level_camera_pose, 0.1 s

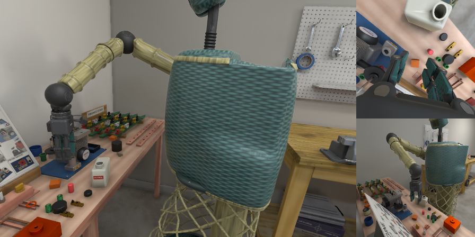R -419 382 680, 0 100 1, 21 1 -98, 46. Base. Camera 529, 2 29 96, 100 -7 0
R395596420500600501521501402046 B500500500

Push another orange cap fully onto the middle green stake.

R386602416499600501537501407046
